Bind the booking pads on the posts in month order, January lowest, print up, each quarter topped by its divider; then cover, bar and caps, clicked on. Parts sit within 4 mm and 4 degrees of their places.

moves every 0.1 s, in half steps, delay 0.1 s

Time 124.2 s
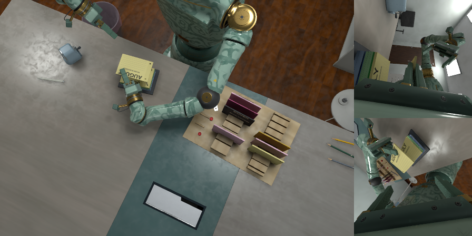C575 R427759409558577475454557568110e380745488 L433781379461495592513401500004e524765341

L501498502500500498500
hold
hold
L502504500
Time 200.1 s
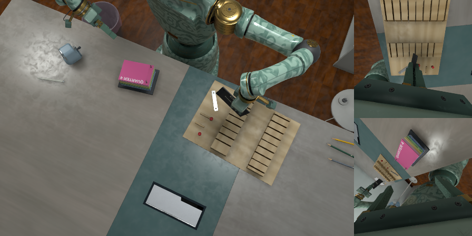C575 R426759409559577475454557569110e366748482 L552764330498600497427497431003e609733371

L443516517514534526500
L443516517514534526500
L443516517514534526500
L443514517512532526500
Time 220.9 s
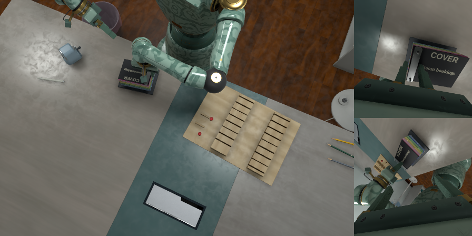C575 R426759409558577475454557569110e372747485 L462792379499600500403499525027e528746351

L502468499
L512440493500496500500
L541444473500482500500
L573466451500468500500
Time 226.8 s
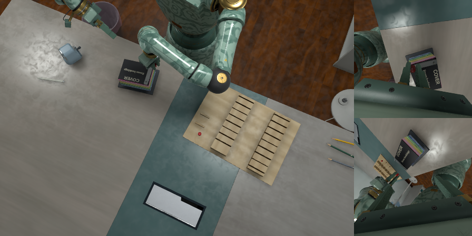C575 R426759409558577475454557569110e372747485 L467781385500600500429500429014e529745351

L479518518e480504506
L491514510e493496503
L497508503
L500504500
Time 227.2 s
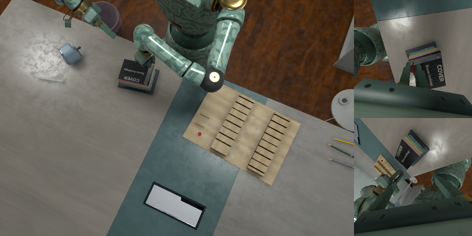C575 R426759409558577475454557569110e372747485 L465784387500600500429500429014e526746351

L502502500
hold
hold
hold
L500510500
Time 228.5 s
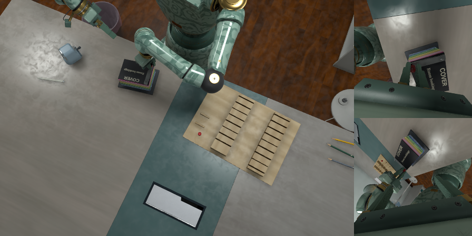C575 R426759409558577475455557569110e372747485 L464790387500600500429500429014e526750352

hold
L502502500
L502508500
L502512500
L502516500
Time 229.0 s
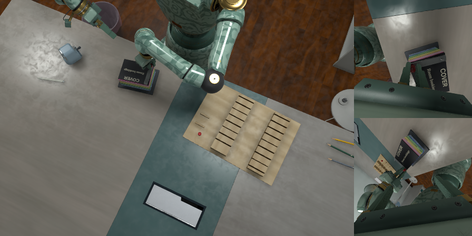C575 R426759409558577475455557569110e372747485 L464790387499600500429500429014e526750352

L502522500
L502528500
L502532499
hold
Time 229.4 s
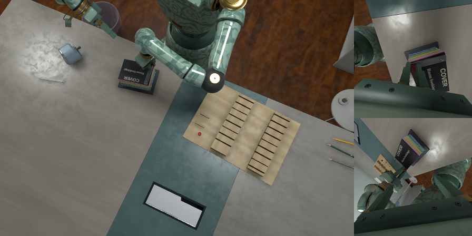C575 R426759409558577475454557568110e372747485 L464790387499600500429499429014e527750352

L504532499
L504532499
L504532501
hold
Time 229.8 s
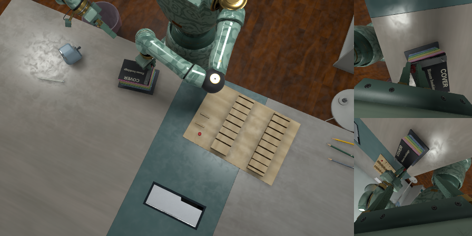C575 R426759409558577475454557569110e372747485 L464791387498600500429499429014e527751352

hold
L502516500
L502504500499500496513
L502502500
L502500499
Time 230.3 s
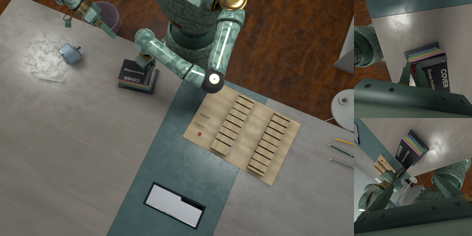C575 R426759409558577475455557569110e372747485 L464791387500600500429500429027e526750352

hold
hold
hold
L500472500
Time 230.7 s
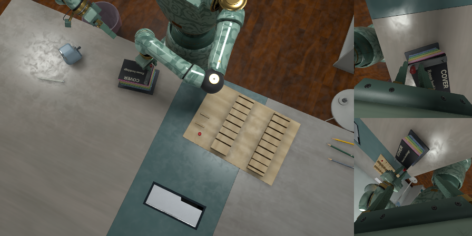C575 R426759409558577475454557569110e372747485 L465791387500600500429500429027e526750352

L506444493
L526446467
L548464437
L560484418
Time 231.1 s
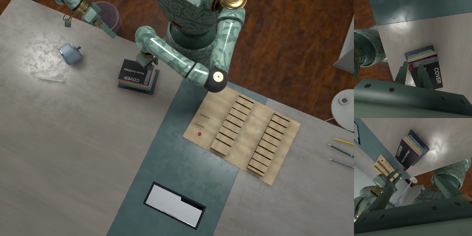C575 R426759409558577475455557569110e372747485 L470781380500600499429500429027e533743349

L563498414
L563506416500500500500
L563508416
L563510414
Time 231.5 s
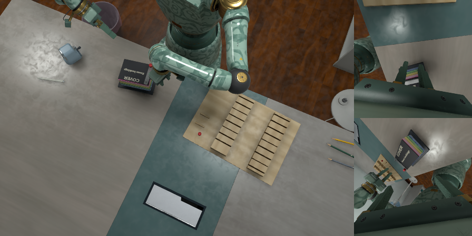C575 R426759409558577475455557569110e372747485 L483782361500600500429500429027e553741348

L563512416
L563514416
L563516416
L563518416
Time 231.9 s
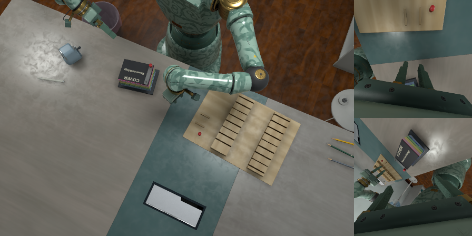C575 R426759409558577475455557569110e372747485 L497785342500600500429500429027e568741351

L560520418
L560524420
L557528423
L551534432
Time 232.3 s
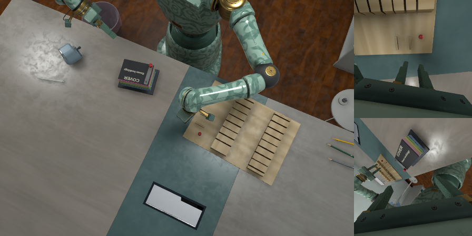C575 R426759409558577475455557569110e372747485 L509790325500600501429500429027e576741353

L542540444
L530540460
L518536475
L509530488
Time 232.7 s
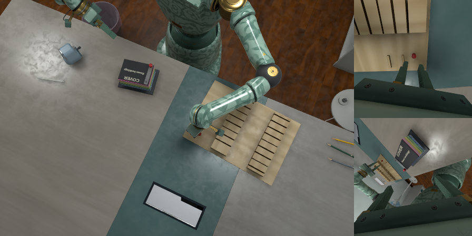C575 R426759409558577475454557569110e372747485 L516799315500600500429500429027e577744354

L503520497
L500510500
L500504502
hold
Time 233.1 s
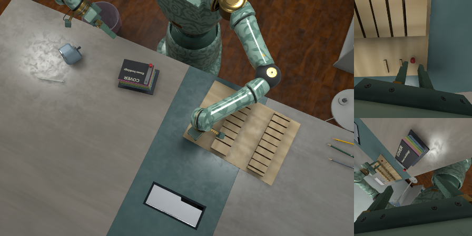C575 R426759409558577475454557569110e372747485 L517802315500600500429500429027e577745355

hold
hold
L502520500
L502538500
L500540500
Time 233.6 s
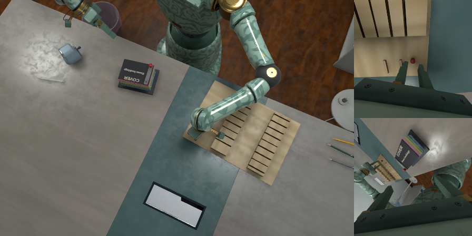C575 R426759409558577475454557569110e372747485 L517805315500600500429500429027e577747355

L500530502
L501518502
L502510500
L500504500
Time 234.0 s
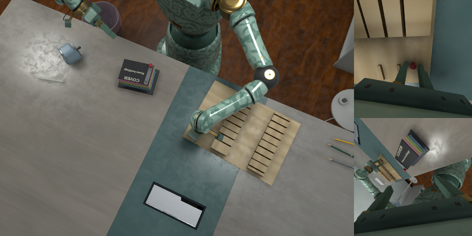C575 R426759409558577475454557569110e372747485 L517811315500600500429500429027e577749355

hold
hold
L502498500500500500473
hold
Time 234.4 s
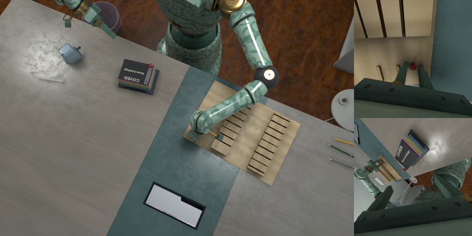C575 R426759409558577475454557569110e372747485 L517811315500600500429500429027e577749355

hold
hold
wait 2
L500468502
L497436503
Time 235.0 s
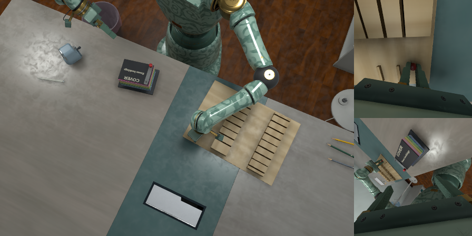C575 R426759409558577475455557569110e372747485 L517809315500600500430500429014e577748355

L481416518
L461416536
L443430552
L432446564
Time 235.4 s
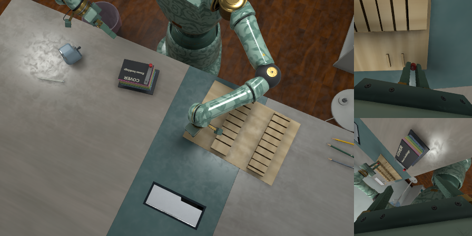C575 R426759409558577475454557569110e372747485 L511793320500600500429499429014e575742353

L428460569
L423466572
L423472574
L423476574
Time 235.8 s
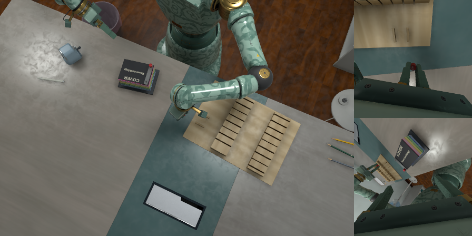C575 R426759409558577475454557569110e372747485 L495785335500600500429500429014e564741350

L421478574
L421480576
L421484576
L423488574
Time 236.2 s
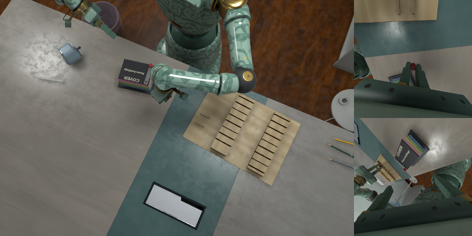C575 R426759409558577475454557569110e372747485 L478781351500600500429500429014e547740348

L426496569
L436504561
L452512548
L465516537
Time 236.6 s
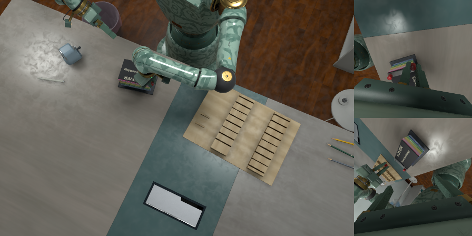C575 R426759409558577475454557569110e372747485 L463781365500600500429500429014e531741350

L478518522
L489516510
L497510503
L500504502
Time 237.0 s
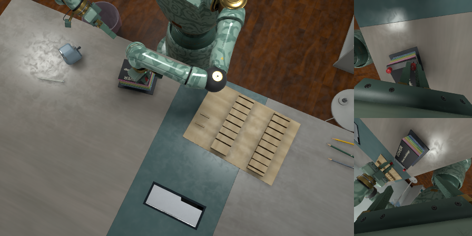C575 R426759409558577475454557569110e372747485 L459784369500600500429500429014e528744351

hold
hold
hold
L500506502
L499514504
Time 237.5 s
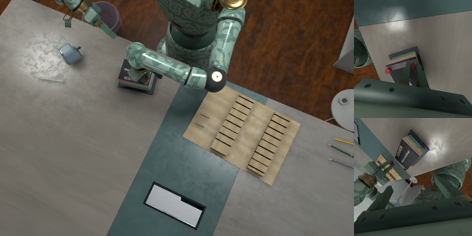C575 R426759409558577475454557569110e372747485 L459785369500600500429500429014e528744351

L500514502
L500510500
L500508500
L500508500
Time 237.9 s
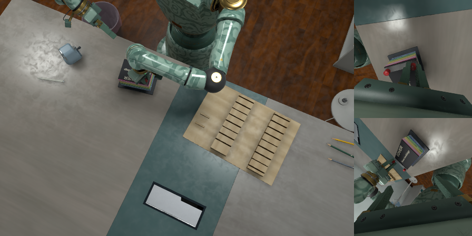C575 R426759409558577475455557569110e372747485 L459788369500600500429500429014e527746351

L502508500
L502508500
hold
hold
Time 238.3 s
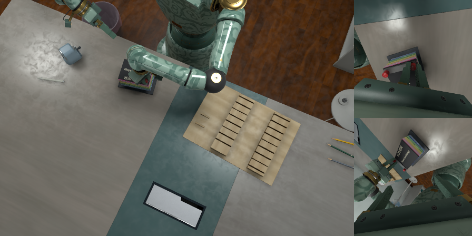C575 R426759409558577475454557569110e372747485 L459790369500600500429500429014e528747351

L500500500
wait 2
L502506500
L502512500
L502518500
L502522500
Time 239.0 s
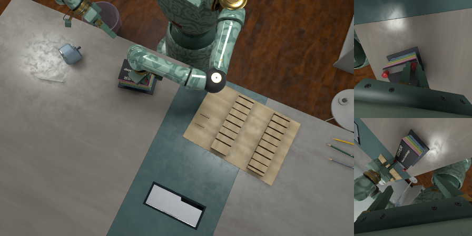C575 R426759409558577475454557569110e372747485 L459790370500600500429499429014e528747351

L502528500
L502532500
L502536500
hold
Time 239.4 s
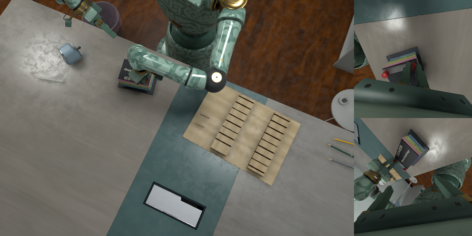C575 R426759409558577475454557568110e372747485 L459790370499600499429499429015e528748351

L502536500
hold
hold
L502532500
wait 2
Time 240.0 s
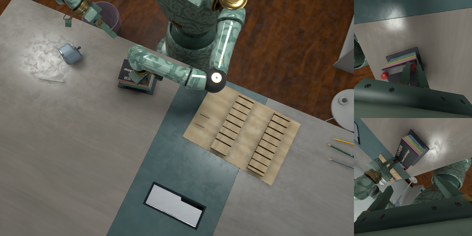C575 R426759409558577475454557569110e372747485 L459791370499600499429499429014e528748351

L502518500
L502506500502500499513
L502504500
L503502503
hold
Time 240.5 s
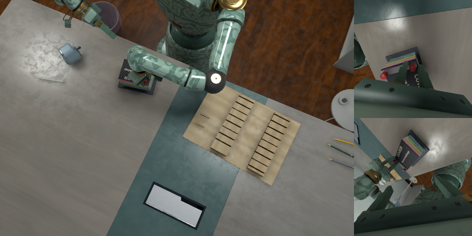C575 R426759409558577475455557569110e372747485 L458791369500600500429500429027e528748351

hold
hold
L502470500
L505436497
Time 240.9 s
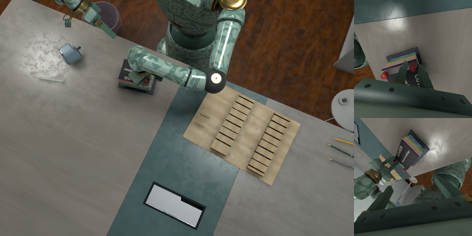C575 R426759409558577475454557569110e372747485 L459789369500600501429500429027e528747351

L525418483
L549422468500500500540
L571434453500500500540
L581452445500500500522
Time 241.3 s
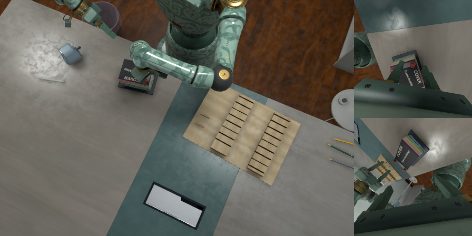C575 R426759409558577475455557569110e372747485 L468773363499600500430500429067e537736349

L571470453
L551480465
L529488480
hold
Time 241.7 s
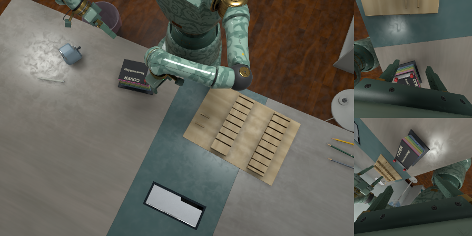C575 R426759409558577475455557569110e372747485 L479768355499600500429499429070e549732348

hold
hold
hold
hold
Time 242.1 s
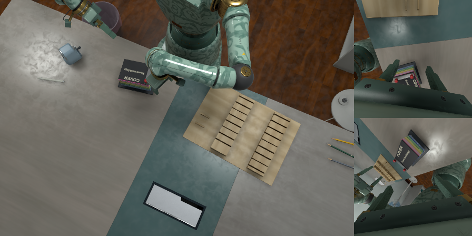C575 R426759409558577475454557569110e372747485 L480768355500600500429500429070e549732348

hold
hold
hold
hold
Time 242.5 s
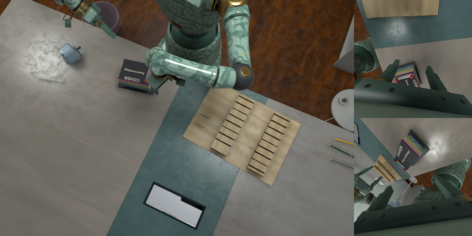C575 R426759409558577475454557569110e372747485 L480768355500600500429500429070e549732348

hold
hold
hold
hold
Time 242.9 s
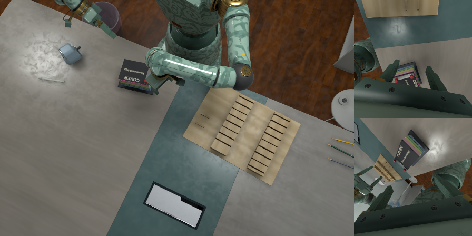C575 R426759409558577475454557569110e372747485 L480768355500600500429500429070e549732348

done
